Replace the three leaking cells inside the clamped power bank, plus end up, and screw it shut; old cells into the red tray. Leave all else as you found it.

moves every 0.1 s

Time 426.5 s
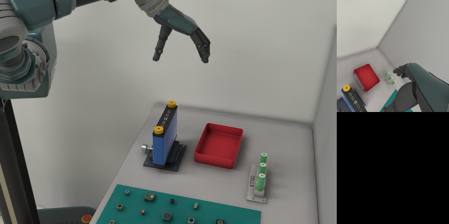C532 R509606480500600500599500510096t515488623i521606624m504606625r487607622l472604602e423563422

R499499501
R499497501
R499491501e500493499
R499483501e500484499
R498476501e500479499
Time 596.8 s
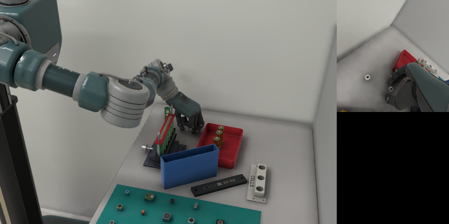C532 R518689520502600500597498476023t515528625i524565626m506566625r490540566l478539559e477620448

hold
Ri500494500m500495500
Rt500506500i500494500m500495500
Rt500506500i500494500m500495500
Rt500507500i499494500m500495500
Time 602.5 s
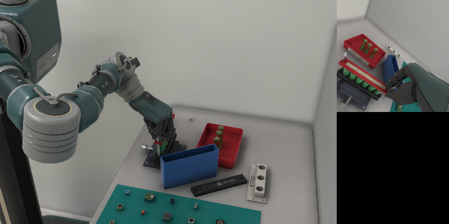C532 R495662471502600500597498475003t515537625i524553625m506557625r490542556l478542551e450604397

R499503502
hold
R500500501
hold
Rt501507498i499497499m500496499
R499500502t500502499i500499499m500499499
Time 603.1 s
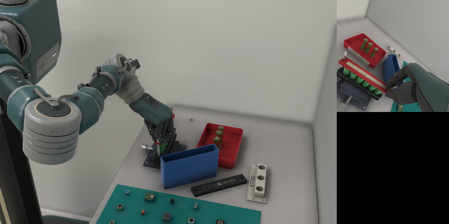C532 R495663471502600500597498475003t515537625i524553625m506557625r490543556l478542551e450605398

Rt500499500i500501500m500501500
Rt500499500i500501500m500501500
Rt500498500i500502500m500502500
Rt500498500i500503500m500503500
R499498501t500494500i500508500m500506500r500499501l500499501
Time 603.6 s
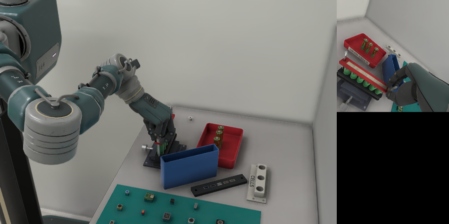C532 R495663471502600500597498475008t515535625i525555625m506559625r490543556l478542551e450605398

R499493501t500492500i500514500m500512500r500497503
R499485501t500493499i499511500m500510500r500498506l501498505
R499473501t500497499i499505500m500504500r500499504l500499503
R500463502m500498500r500500503l501499506e500478499
R502457507500499500500i500499500r500500502
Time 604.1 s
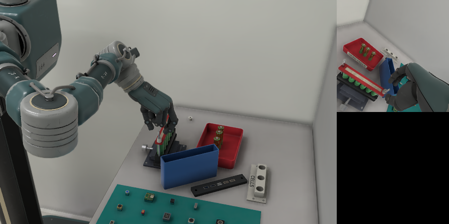C532 R495652471502600500597498475026t515527624i524567625m506569625r490540561l478540555e450599397

R504459515500497500500r500500502l501499504
R509479528500495500500m500499500r500500502l500500502
R514501541500493500500r500500502l500500501e529499528
R517513548500491500500r500500502e532505535
R517514549500491500500r500500502e529507534
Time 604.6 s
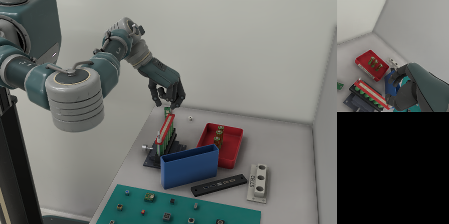C532 R502644487501600500599498486025t515527624i524567625m506567625r490540565l479539559e462594409

R516512548500491500500e526506536
R516510548500491499500
R517509548500491499500
R517511548500491500500
R516515547501491500500
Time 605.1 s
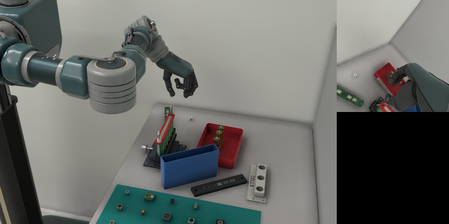C532 R511651513501600499600499502025t515527624i524567625m506566625r490540566l479539559e474598430

R515520545501492499500e513510537
R515526542500493499500
R514531539500493499500
R511538531501494500500
R508543523501496499500
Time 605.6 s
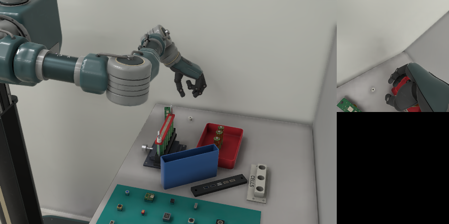C532 R519665534501600500599499516025t515527624i524567625m506566625r490540566l479539559e479607448

R504543514501497499500e499524515
R501540507e498520510
R500530502
R499519500
R499509500
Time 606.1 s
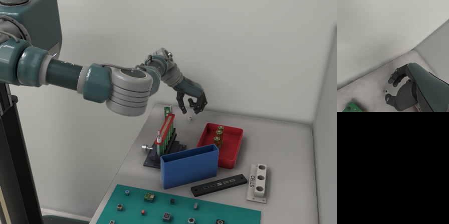C532 R521683538502600501598498519025t515527624i524567625m506566625r490540566l479539559e479616453

R499503500
hold
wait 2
R500505500
R500509500t501505499i500497499m500498499r500500499l500500499
R499511500t501500500i500499500m500501500r499500500l500500501
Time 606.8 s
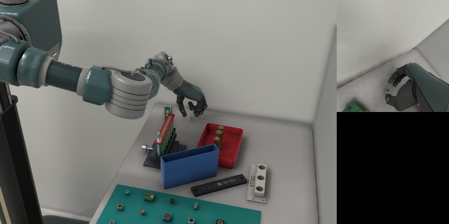C532 R521686538502600501598498519023t515528624i524566625m506566625r490540566l479539559e478618453

R499509500t500504500i500498500m500499500r500500499l500500499
R499507500t500498501i500501501m500500501r500500501l500500501
R499505501e498508501
R499503501i500501500e498507501
Re499504500
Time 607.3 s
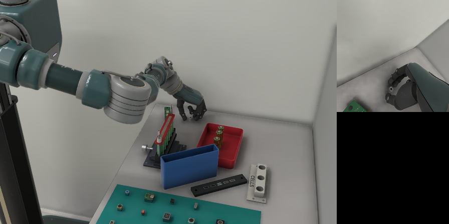C532 R521690538502600501598498519022t515529625i524566626m506566625r490540566l478539560e477621454

Rt500499500
hold
Rt500503500i500497500m500497500
Rt500505500i500495500m500495500
Ri500495500m500495500
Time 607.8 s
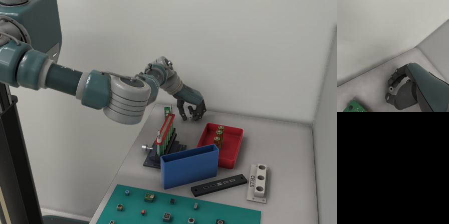C532 R521690538502600501598498519019t515530625i524563625m506563626r490540566l478539560e477622453

Rt500505500i500495500m500495500
Rt500505500i500495500m500495500
R500501500t500505500i500495500m500494500
Rt500506500i500494500m500494500
Ri500494500m500499500
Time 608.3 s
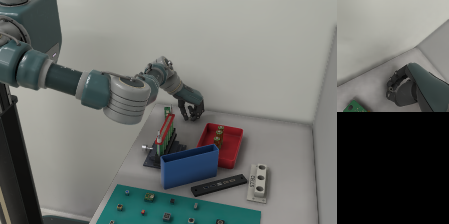C532 R521689538502600501598498519007t515535625i524556626m506556626r490540566l478539560e477622453

Rt500504499i500497500m500498499
Rt500508497i499498499m500496498r500500499l501500499
Rt501512496i498497498m500494497r500500497l501500497
hold
Ri499495498m499494498r500500497l501500497
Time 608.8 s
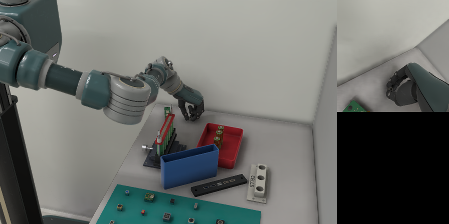C532 R521690538502600501598498519004t516536625i524555626m507555625r490540564l479539558e477622453

R499500500r500500497l501500497
R499498500r500500497
R499492501
R499483501t499510497r500500497l500500498
R499471500
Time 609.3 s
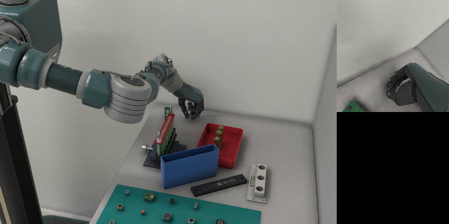C532 R521686538502600501598498519003t516537625i524555626m506554626r490540560l479539554e478620453

R499460499e505477496
R498452498499501500500r500501498l500501498e505472495
R497447496499502500500e504471493
R493449490500504500500e502473489
R489454481500507500500r499501499l500501499e500474485
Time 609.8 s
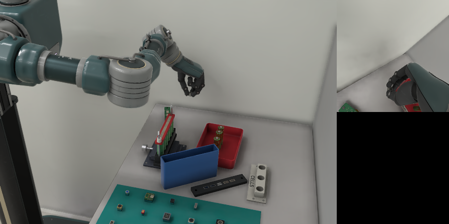C532 R519661535502600500599498515003t515537625i524555626m506554626r491540557l479540552e480606449

R484466469500512501500
R479480460500516501500
R477492456499517500500r500502499
R478499458499516500500
R481502464500514501500e491501475
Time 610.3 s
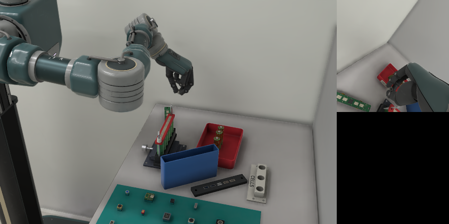C532 R509651515503600500599497489003t515537625i524555626m506554626r490542556l478541551e476602435

R484503472500512501500e493499482
R489503481499508501500e495501489
R493502489499505500500
R496501495
hold
